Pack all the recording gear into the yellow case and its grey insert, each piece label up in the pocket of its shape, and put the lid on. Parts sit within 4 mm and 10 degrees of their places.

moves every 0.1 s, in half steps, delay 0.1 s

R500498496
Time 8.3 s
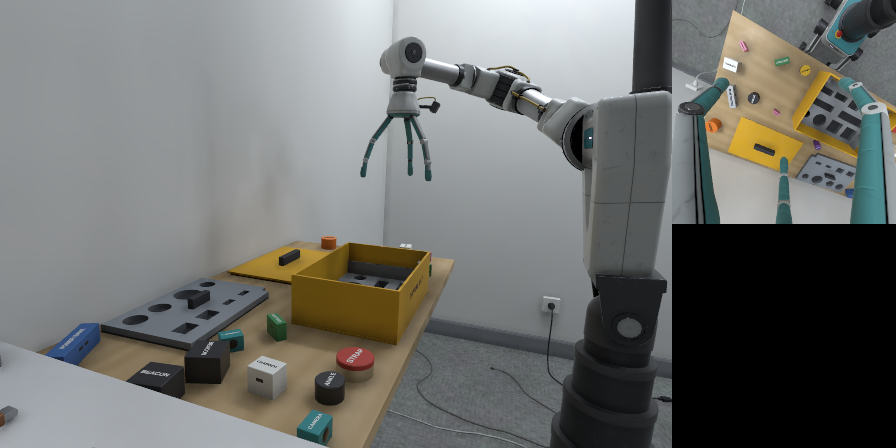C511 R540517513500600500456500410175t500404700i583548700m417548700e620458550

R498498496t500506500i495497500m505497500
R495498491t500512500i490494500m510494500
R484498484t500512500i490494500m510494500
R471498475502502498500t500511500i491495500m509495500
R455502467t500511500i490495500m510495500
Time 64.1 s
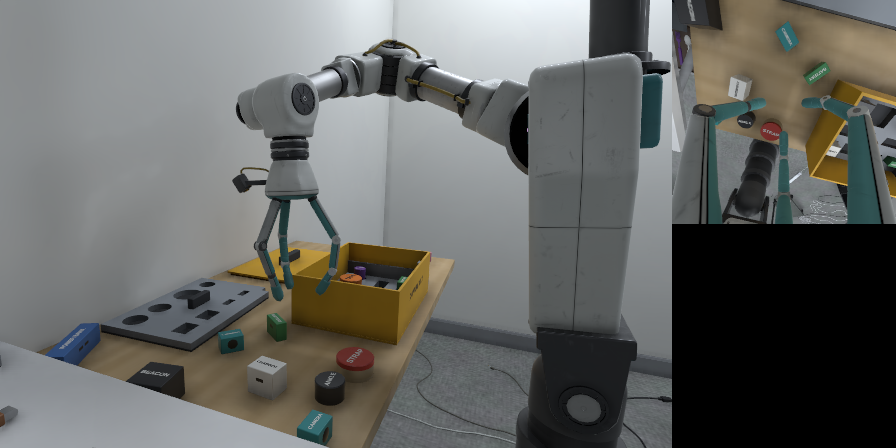C511 R482557401507600494559501581062t500462699i532519700m467519699e527458479

R461540375509478493500
R469536396504484496500
R478532423502492498500
R487528452500496500500
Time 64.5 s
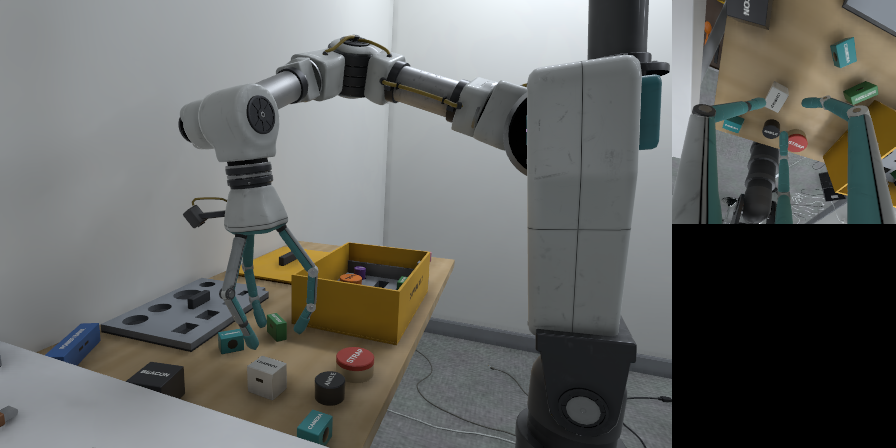C511 R475565381512599500548494588062t500462699i532519700m467519699e506462457

R493520475
R499514490e495506493
R500508496
hold
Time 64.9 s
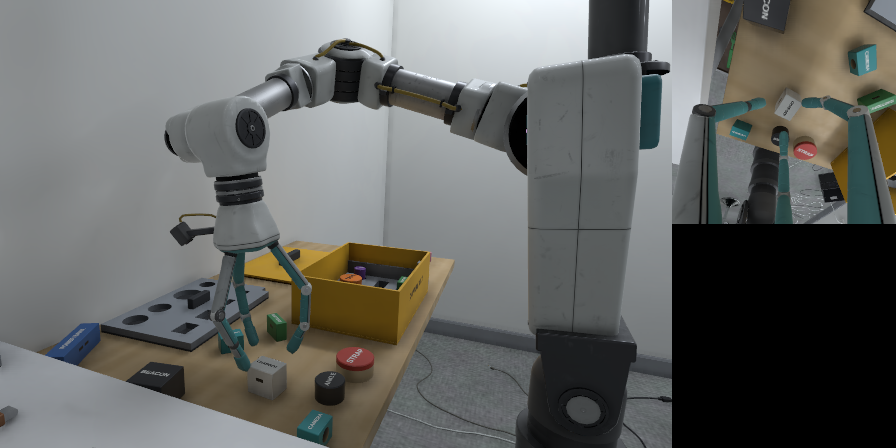C511 R474569377512599500547494588062t500462699i532519700m467519699e502465451

hold
hold
hold
R502510496
R500522496
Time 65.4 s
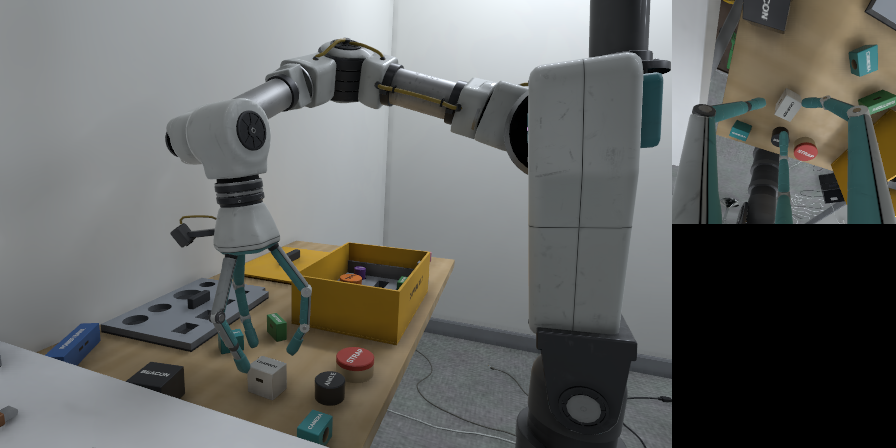C511 R474569377512599500547494588062t500462699i532519700m467519699e502465451

R500536498
R498540498
R500534498
R500520498t500502500i498498500m502499500
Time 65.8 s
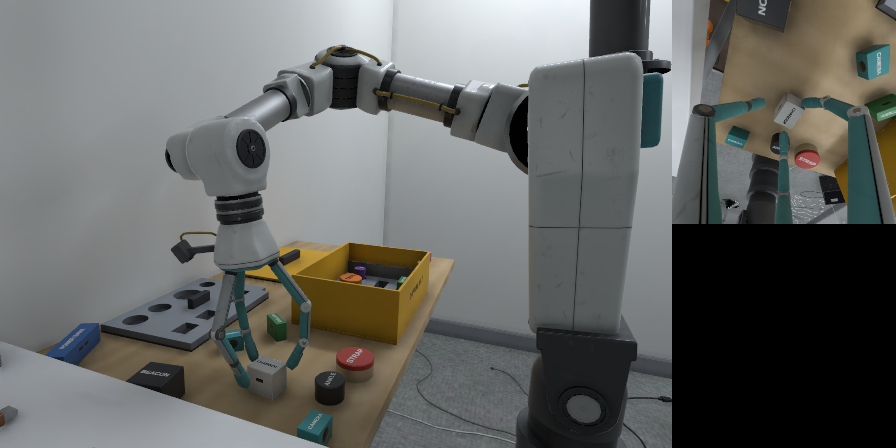C511 R474575376512599500547494588062t500462699i532519700m467519699e500468451

R502508498t500505500i496497500m504498500
Ri496497500m504498500
Rt500505500i495497500m504498500
Rt500505500i495497500m504498500
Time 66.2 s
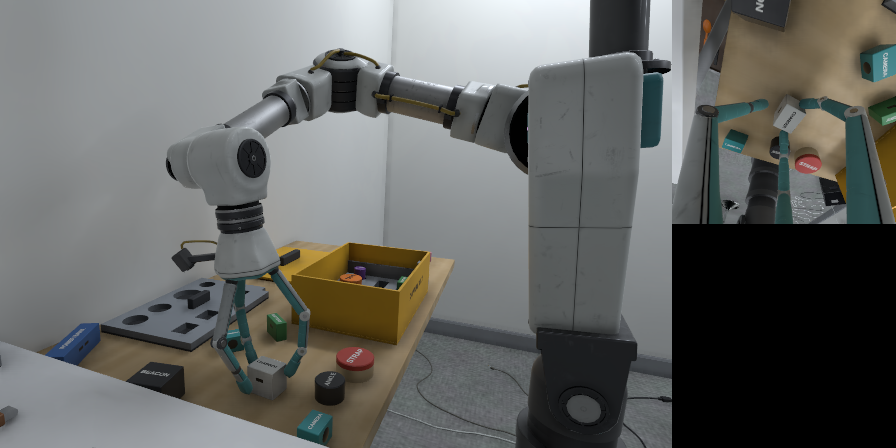C511 R474577377512599500547494588054t500467699i529516700m471517699e500470450

Rt500505500i495498500m504498500
Rt500505500i500501500m500501500
Rt500505500m500501500
Rt500505500
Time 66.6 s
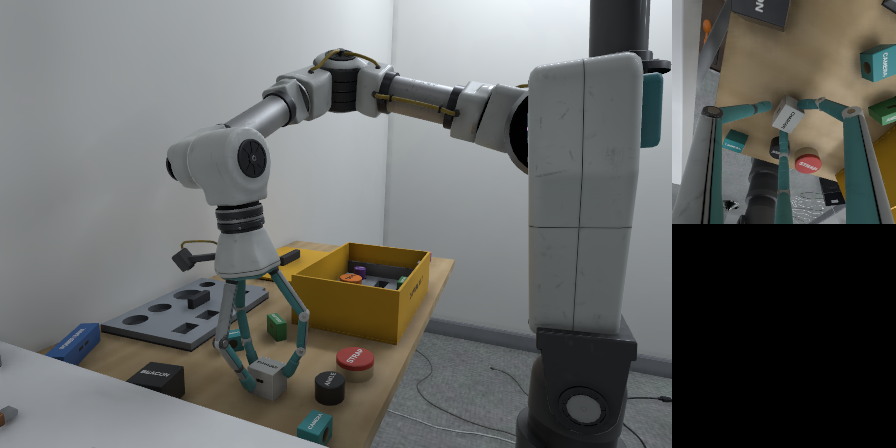C511 R474577377512599500547494588047t500473699i527515700m471516700e500470450

Rt500505500
Rt500505500i499500500
Rt500504500
Rt500504500
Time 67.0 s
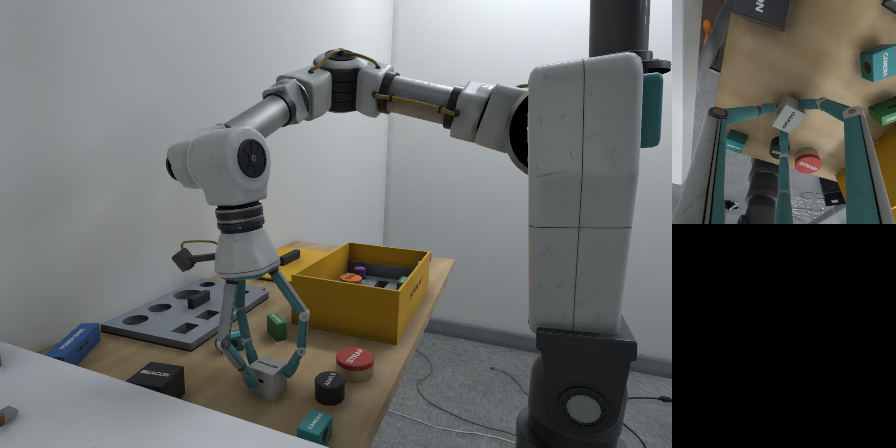C511 R474577377512599500547494588044t500480699i527516700m471517700e500470450

Rt500504500
Rt500504500
Rt500504500
Rt500504501
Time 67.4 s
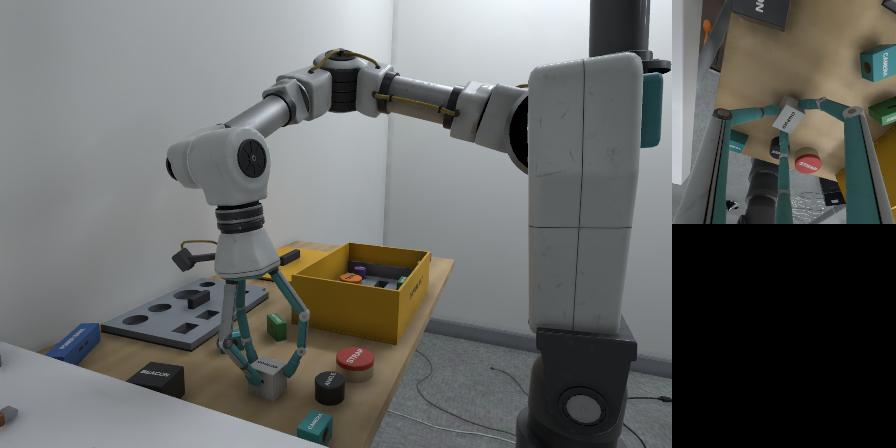C511 R474577377512599500547494588040t500485699i527516700m471517700e500470450

Rt500505500
Rt500502499i494497499m505497499
Rt500504497i489493497m511493497
hold
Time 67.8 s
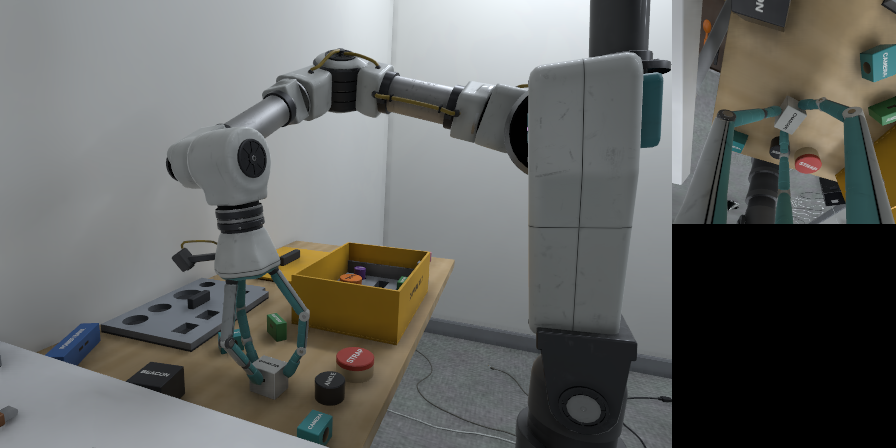C511 R474577377512599500547494588037t500488699i526515700m472516700e500470450

R500492496t500504498i491496497m510496498
R500482498i491497498
R504454500500504500500m509498498
R509424509500508500500m509497498
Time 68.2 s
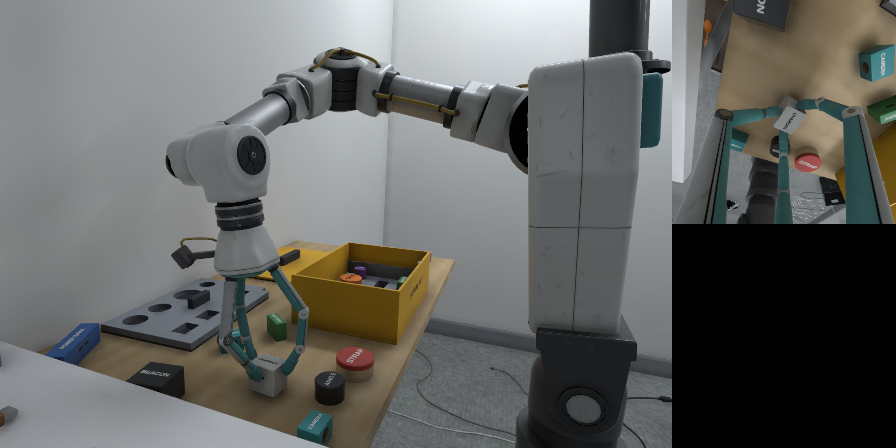C511 R474576377512599500547494588035t500488698i526514699m473515699e500469451

R525392531502522500500e548430541
R544378555502536500500e573418566
R563384581500552500500e599422591
R578406599500564500500i490498498
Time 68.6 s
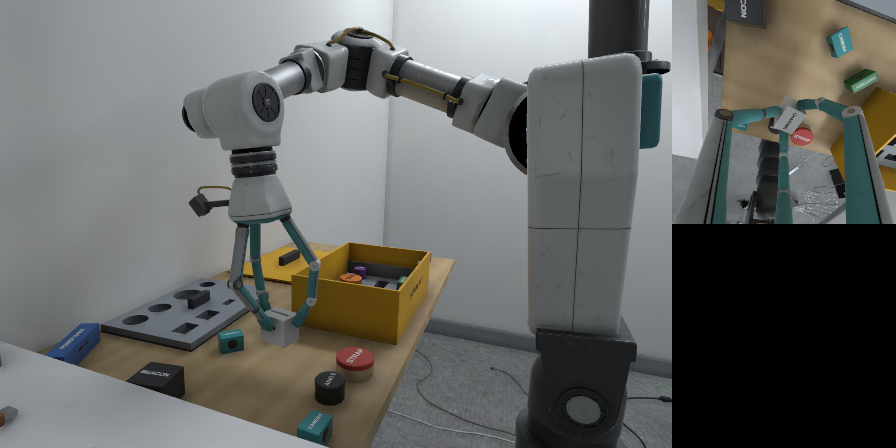C511 R478558383511599499560494580035t500488698i526514699m473515699e507458457

R584440610500574498500
R588468612500576498500
R588488612500578498500e642490602
R588494612500576498500e651502595
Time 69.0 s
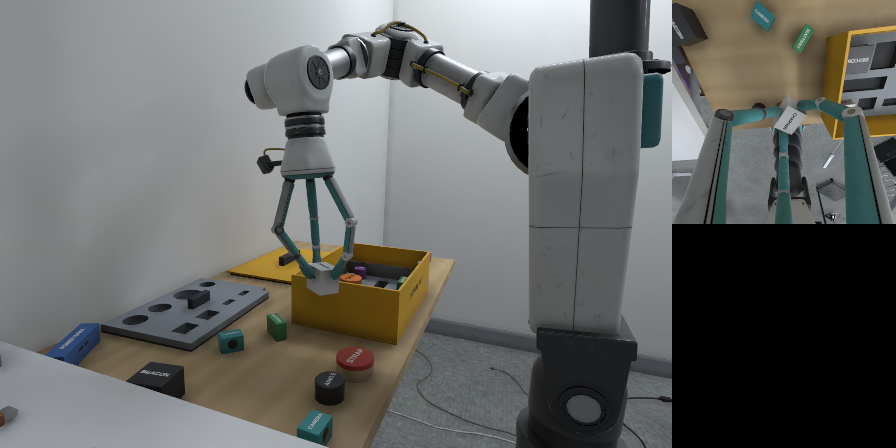C511 R493548402509599493588495547035t500489698i526515699m473515699e529450476

R590496611500576498500e661514588
R590498611500576498500e668542585
R588498610500576498500e674572580
R587498608502574496500t500503500m510497498e677598574
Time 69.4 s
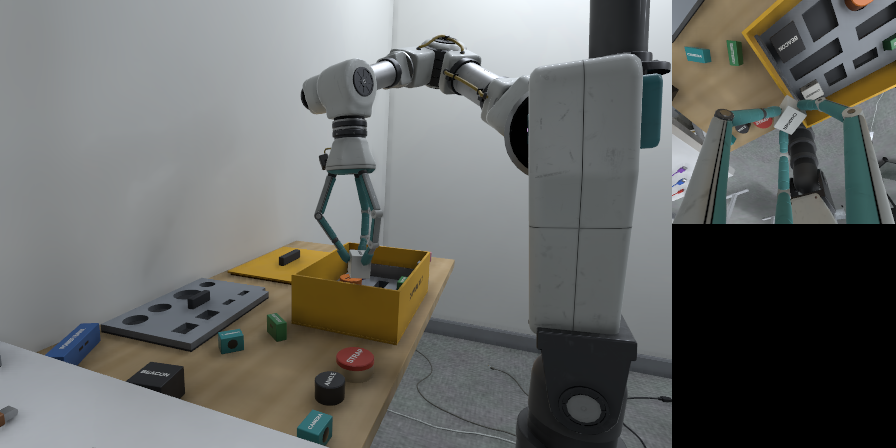C511 R508547422505599489600495502035t500489698i526515699m473515699e558452493

R580498599502564498500i490496498
R571500588502550498500
R553500564502532498500t500503499
R535504544502516496500
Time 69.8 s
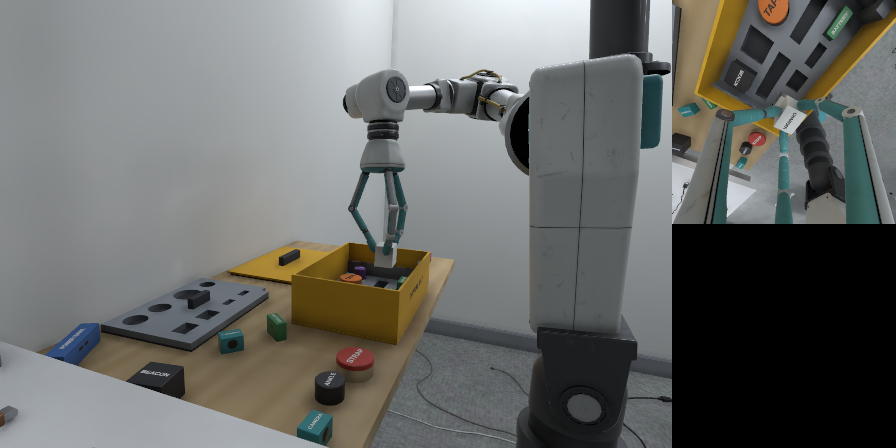C511 R522548440501599487594495465035t500489699i526514699m473515699e588468503

R518506522e534536504
R507510509502502498500e516534504
R502510500i489497497m511497498e510524503
R500508498
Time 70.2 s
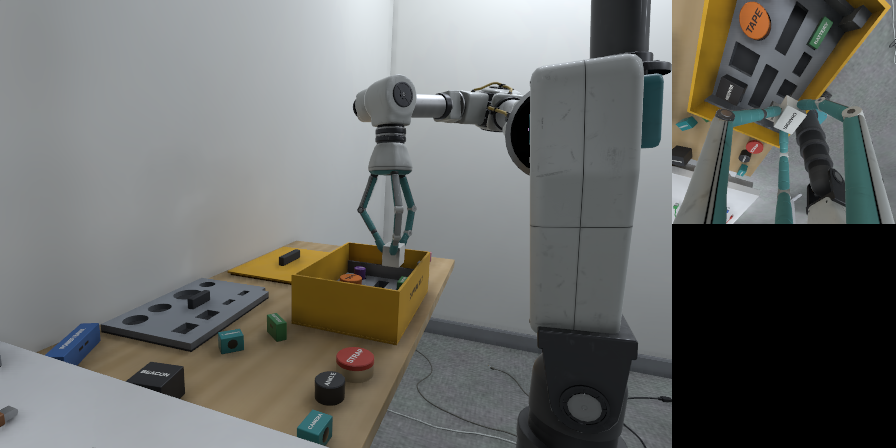C511 R525549444501599488592494461035t500489699i526514699m473515699e596475504

R500504498m510498498
Ri490498498
hold
hold
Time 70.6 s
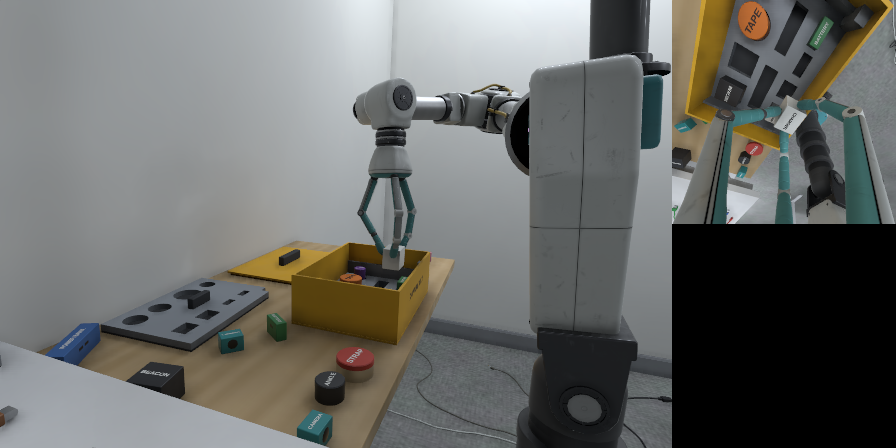C511 R525550445501599488592494461035t500489699i526515699m473516699e596476504

R500508498502500500500
R498520500502500498500
R496546500504500498500t500502499
R496568500504500498500
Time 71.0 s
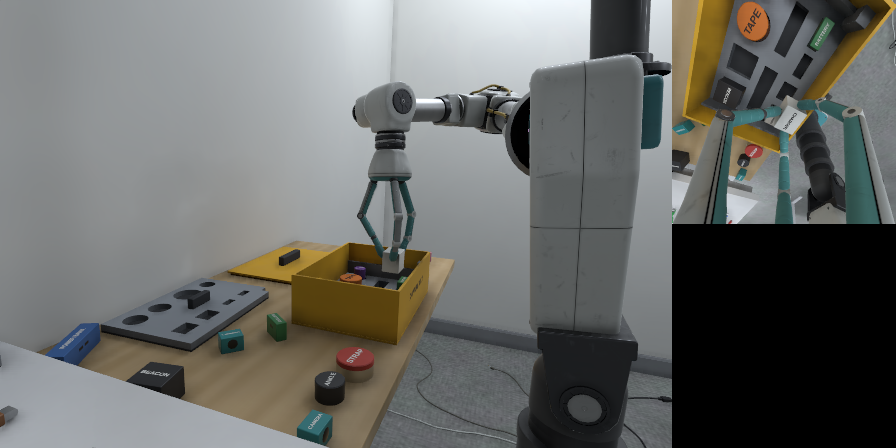C511 R525553445502599489592494461035t500489699i526515699m473516699e596476504

R498580498
R500580498
R500572498i489498498
R500562498
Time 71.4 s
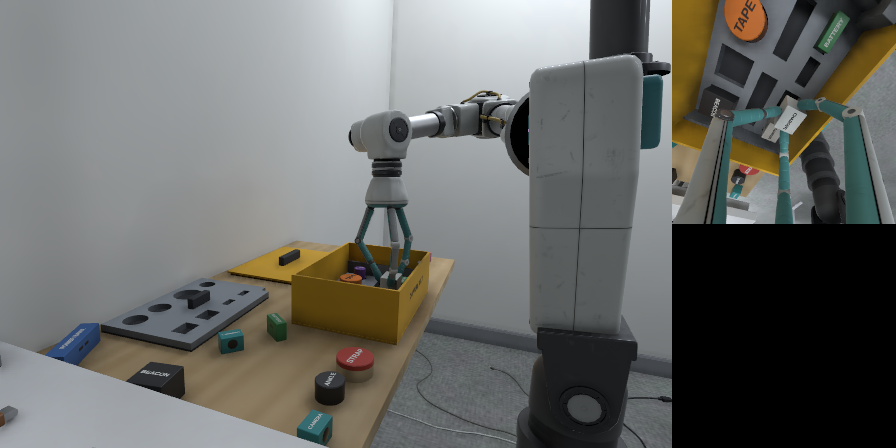C511 R525567445503599490592494461035t500489698i526515699m473516699e592479505

R500546496
R502532496
R502516498
R500506498
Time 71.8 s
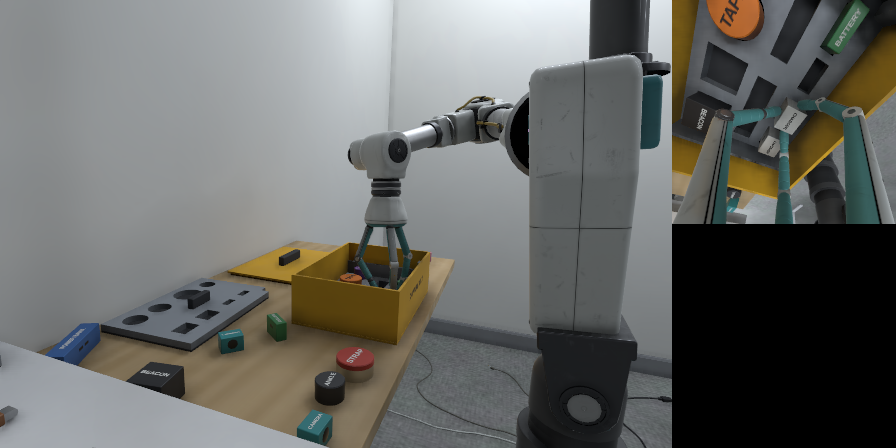C511 R525575445502599490592494461035t500489698i526515699m473516699e590482506

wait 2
R500498496
hold
Rt500501500
Ri492498498m508498499
R500500498i497499500m503499500
Rt500500499i501500500m499500500
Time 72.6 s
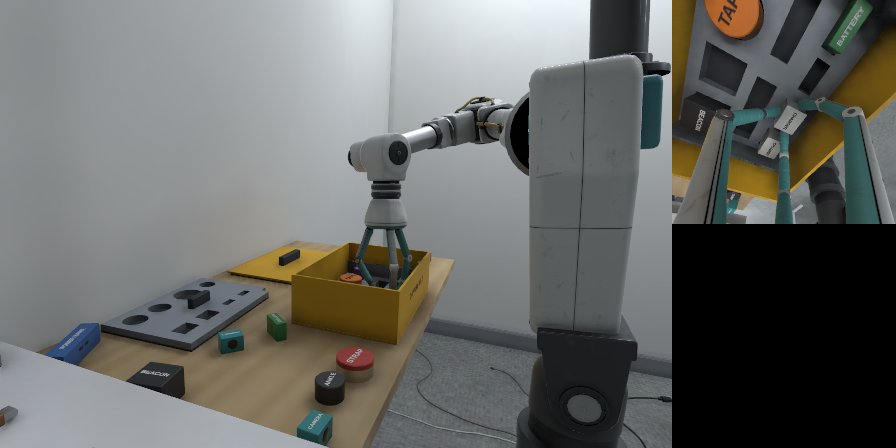C511 R525576445502599490592494461036t500488699i526515699m473516699e590482506

Rt500499500i501501500m499501500
Rt500498500i501501500m498501500
Rt500497500i502502500m498502500
Rt500492500i505503500m496503500
Rt500481501i509505500m491505500
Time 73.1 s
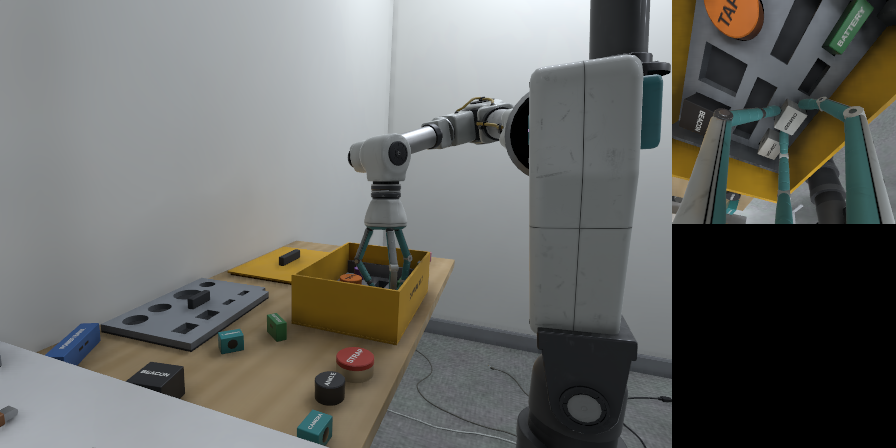C511 R525576445502599490592494461040t500486698i528516700m471517699e590483506

Rt500481501i507504500m493504500
Ri502501500m497502500
R500496496i498499500
R500488496i497498500
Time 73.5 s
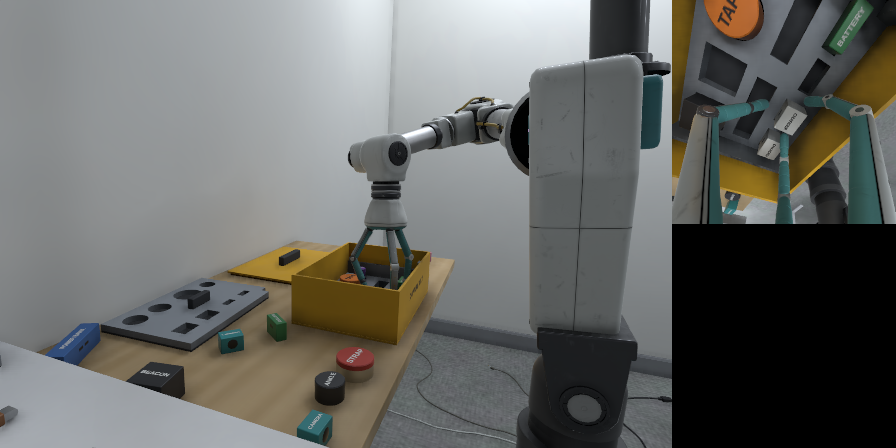C511 R525576445502600490592494461065t500466699i536521700m464521699e590483506

R500476500t500499500i496498500
R501446510i497498500m499499500
R503418528m500499500
R503400563m501499500
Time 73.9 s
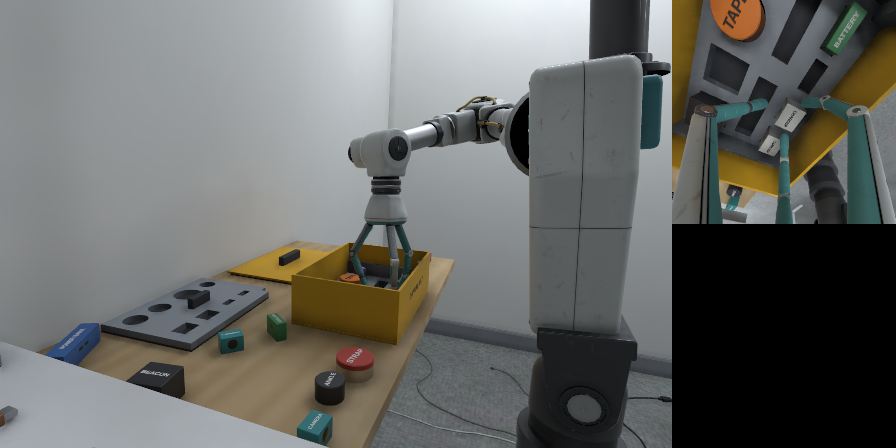C511 R524572446502600490592494461063t500465699i532518700m464521699e592482506

R504400595502502500500t500502500i497498500m502499500
R503424623t500505500i496497500m507496500
R503454639504502498500t500501500i497499499m502499500
R504478645504502498500t500506499i492496498m508496499
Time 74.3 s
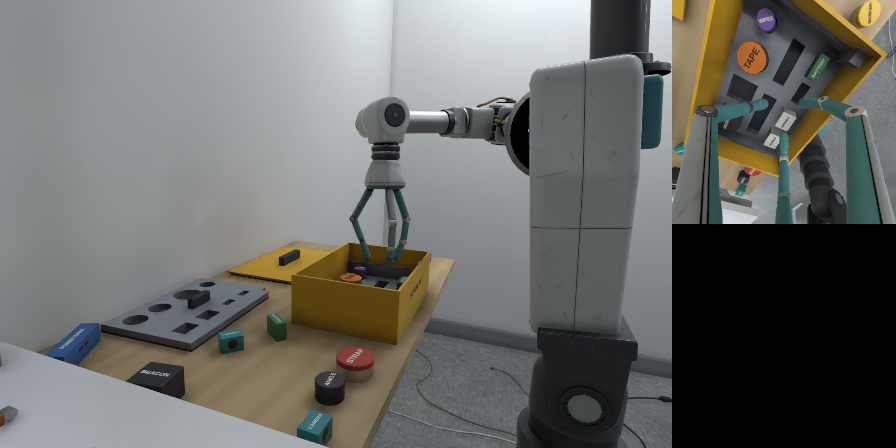C511 R525556461501600491591495460057t500467699i529516700m466519699e604484504

R504492647506502499500t500501500i499500500m503498500
R506498648508504501500m504498500
R506506648508504501500
R504514647508504501500
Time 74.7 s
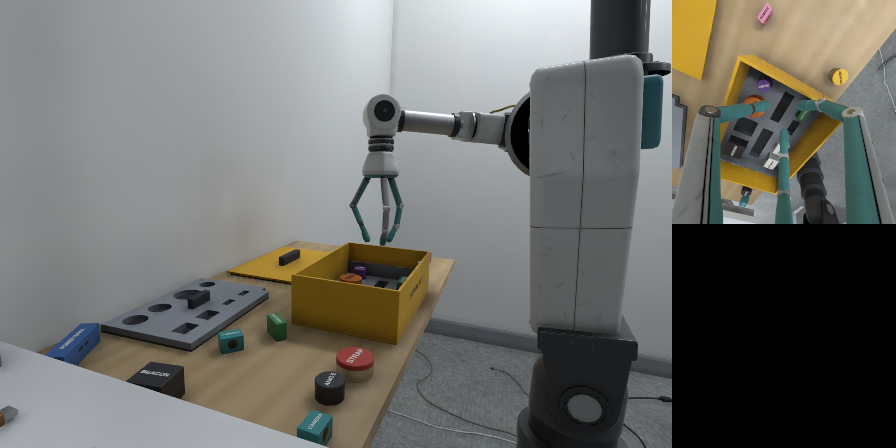C511 R525554487501600492591495458049t500470699i525515699m472516699e612489502

R504520647508504501500
R504528647508504501500
R504532645508504501500e487494507
R504534647508502501500e475488507
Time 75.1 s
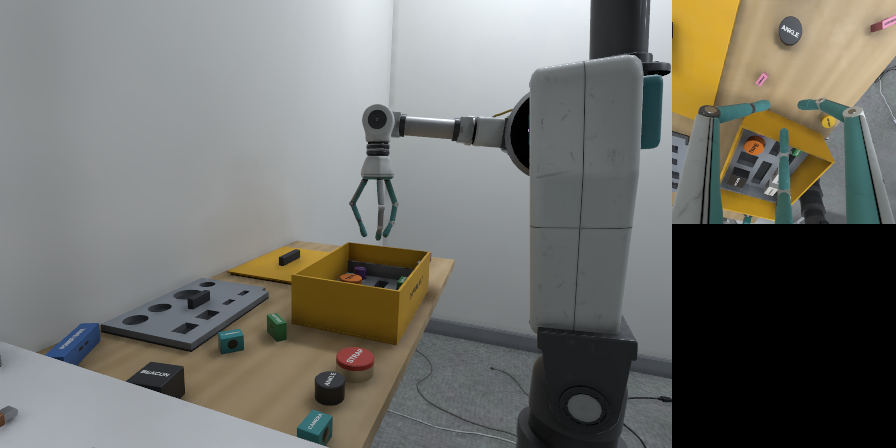C511 R526557514501600495590497456049t500469699i526516700m473516699e613490502

R504532647508502501500e465486510
R502532645508502503500e454486513
R503530641e444486514
R502524625e440486514
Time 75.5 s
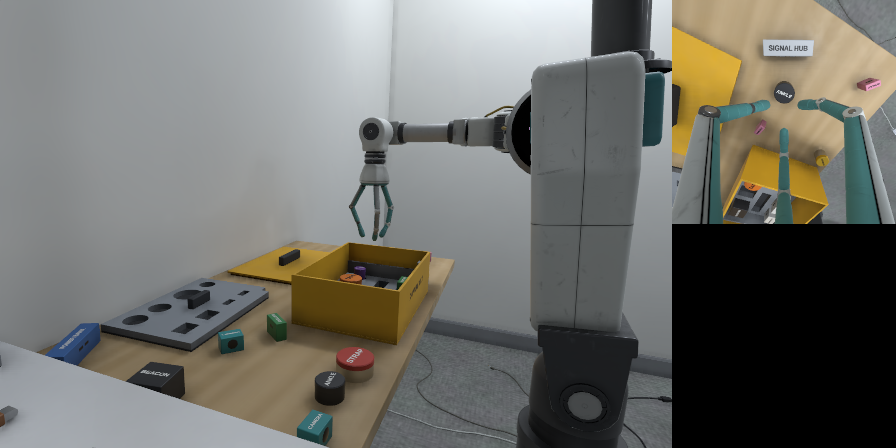C511 R527564540501600498589498454049t500469699i526516700m473516699e607488504

R503518603
R501512568
R500510540
R500508516
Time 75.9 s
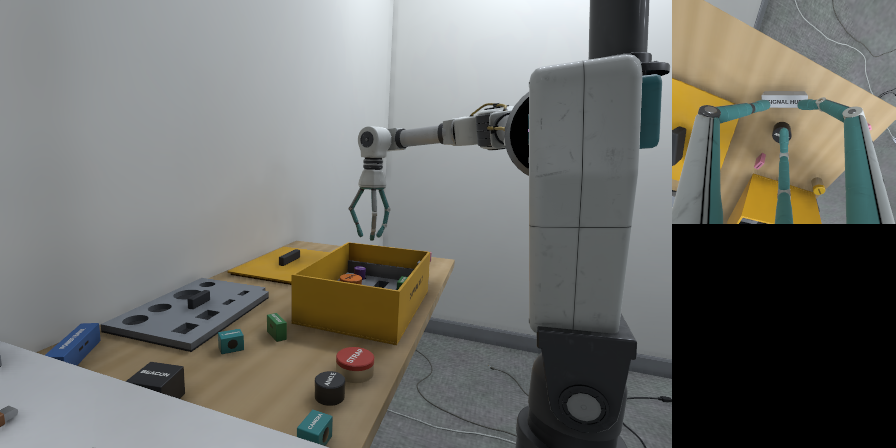C511 R527568560500600499589499454049t500469699i526516700m473516699e598486505

hold
R500500498
hold
hold
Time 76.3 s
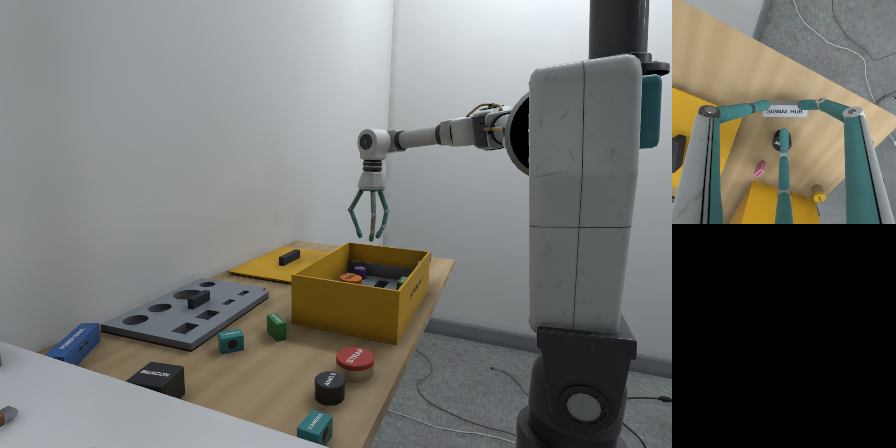C511 R527570563500600500589500454049t500469699i526516700m473516699e596486506

hold
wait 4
R502508496
R504520496502502498500
R504534496
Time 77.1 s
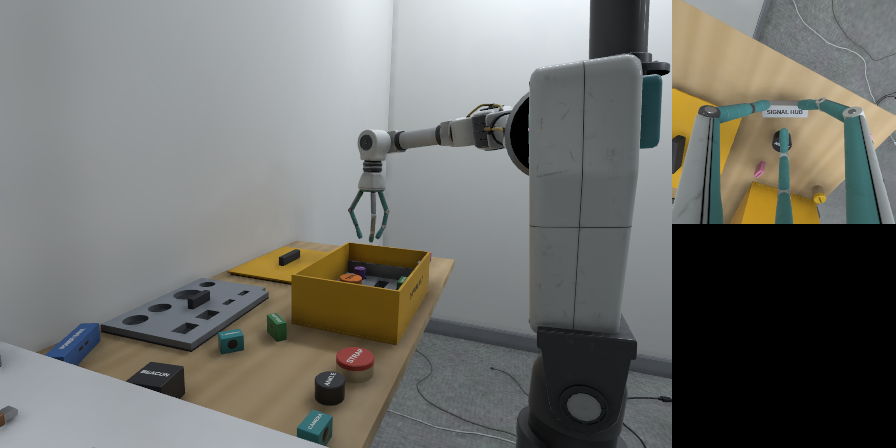C511 R527571563500600500589500454049t500469699i526516700m473516699e596486506

R502540496
R502532496
R502520496t500502500i498498500m502499500
Rt500504500i496497500m504498500
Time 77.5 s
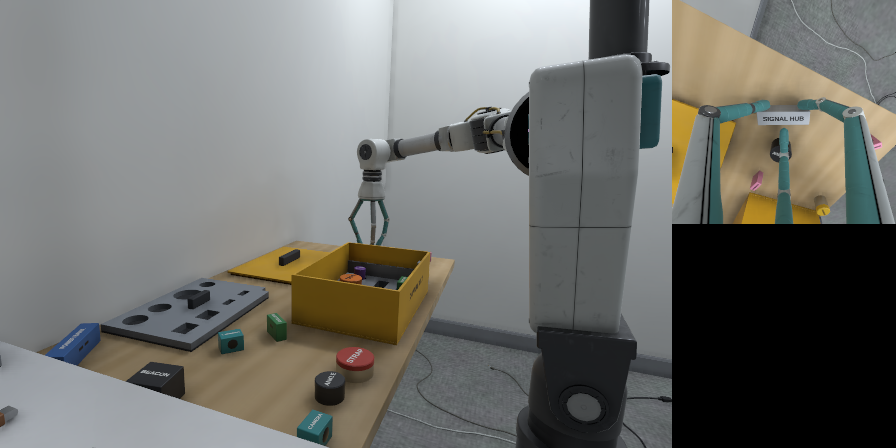C511 R527577563501600501588500453049t500469699i526516700m473516699e596488506

R502500496t500504500i496497500m504498500
Rt500504500i496498500m504498500
Rt500504500i496498500m504498500
Rt500504500i496498500m504498500
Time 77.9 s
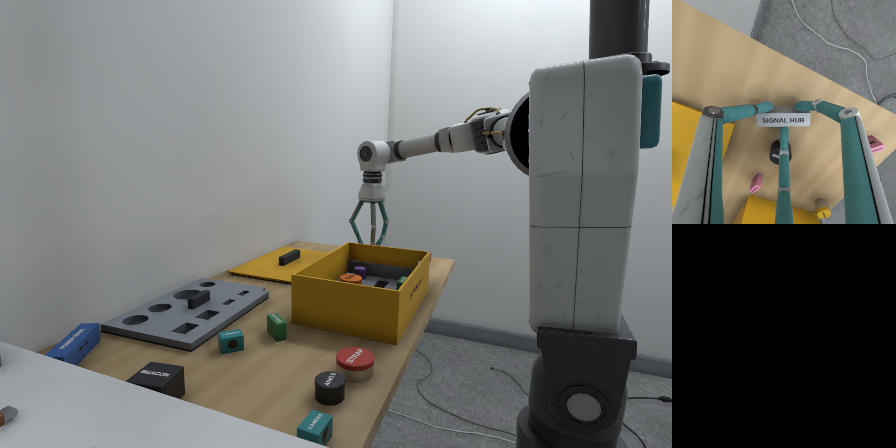C511 R527578563501600501588500453038t500474699i521512699m478513699e596488506

Rt500504500i496498500m503498500
Rt500504500i496498500m499500500
Rt500504500i495497500m499500500
Rt500499500i495497500
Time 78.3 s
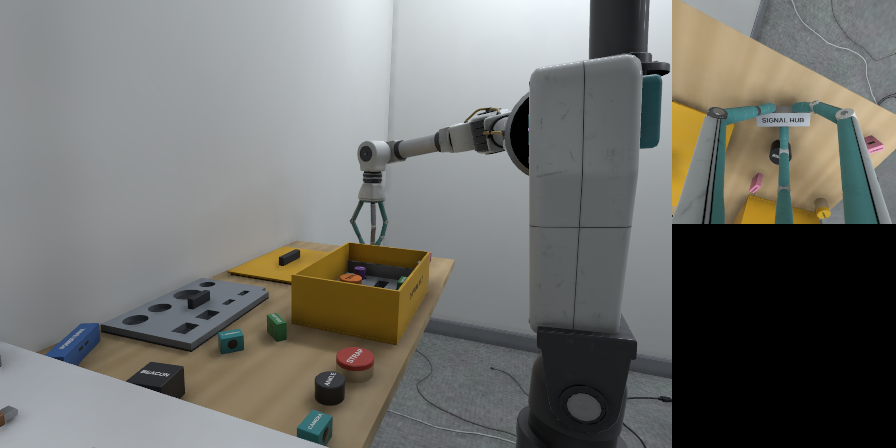C511 R528578563501600501588500453031t500479699i518510700m478513700e596488506

Rt500501500i498499500m501499500
Rt500504498i494497497m507496498
Rt500508498i491495496m511494497
R500490496t500507498i491495496m511494497
R501478494m511494497
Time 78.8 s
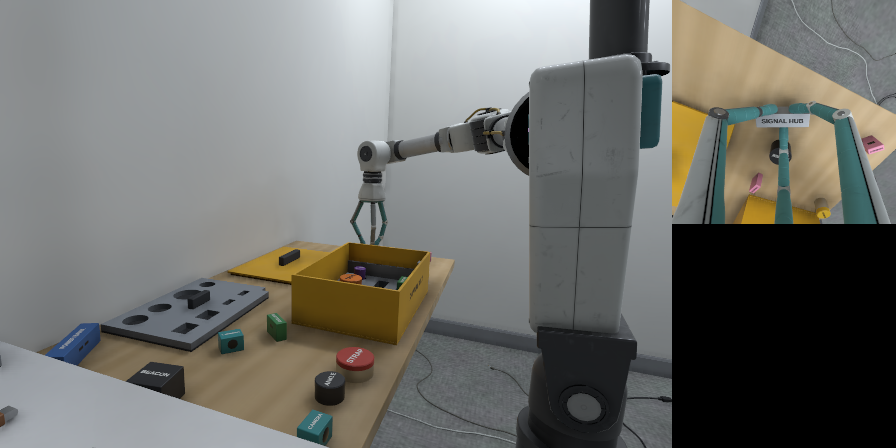C511 R528578563501600501588500453025t500483698i514506698m478512699e596488506

R500450484500498500500t500505499i492499498m512493497
R500420468500492500500i492500499
R497388437500482500500
R496374405500470500500i492500498m511493496
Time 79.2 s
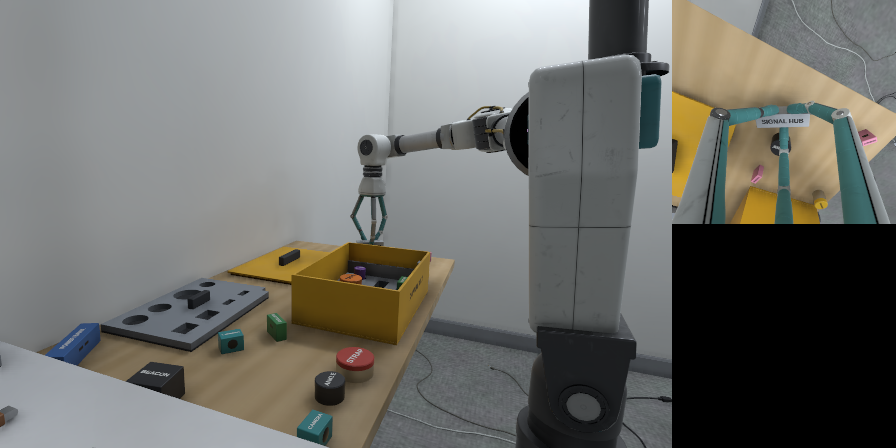C511 R527572561500600501589500455023t500484698i513505698m479512700e598487505

R495384377498458500500
R495406361498448500500i492501498
R494440352498440498500
R494468350498436498500
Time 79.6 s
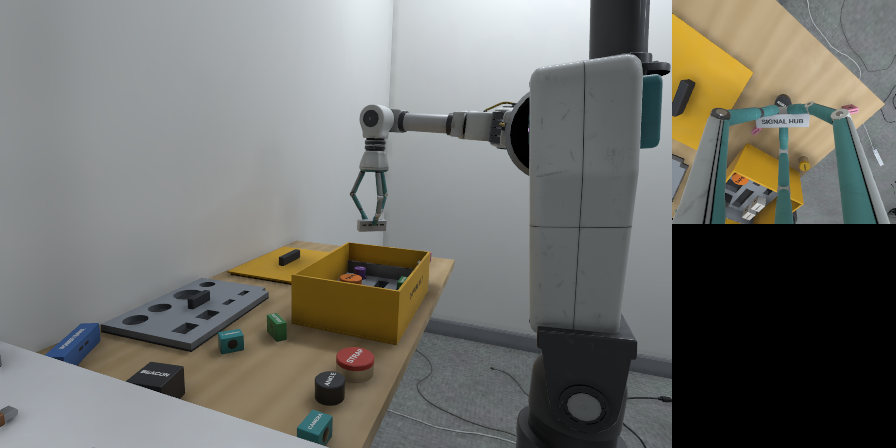C511 R526552542500600501597501476023t500484698i512505698m478512699e608486503

R495488348498436498500i493497498m512494497
R495496348496436498500
R493498348496436498500
R493500348496438498500i493499498
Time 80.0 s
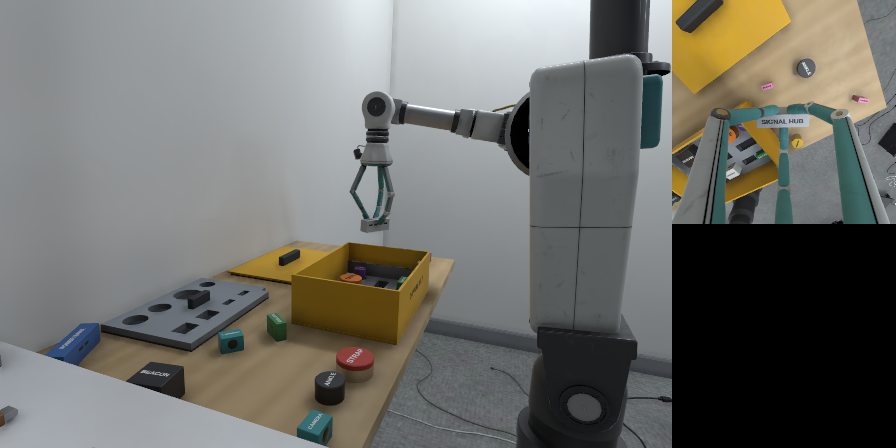C511 R525548517500600502599500514023t500485698i512504698m479512700e612488502

R494500350498442500500
R496498357498448500500
R496498371498458500500i492500498m511493497e479486504
R496498391496470500500e477482504
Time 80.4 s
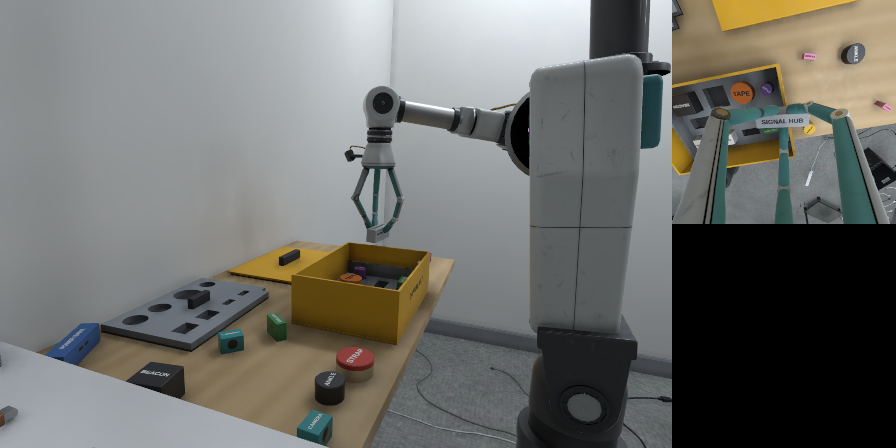C511 R524549491500600502588499548022t500485698i512504698m479512700e611488503

R497500421496484500500
R500504448
R499508472498498500500
R500510486
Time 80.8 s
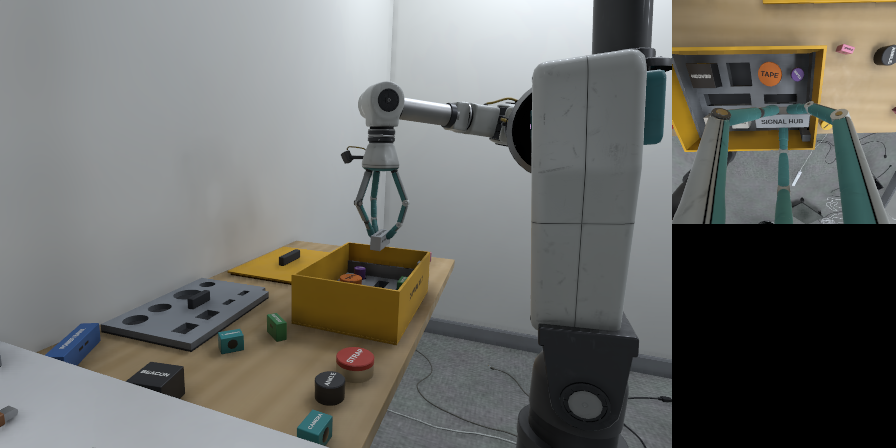C511 R523549476500600501581499559022t500485698i512505698m478512700e606484504

R501510494
R500508498i492500498
R500504498
hold
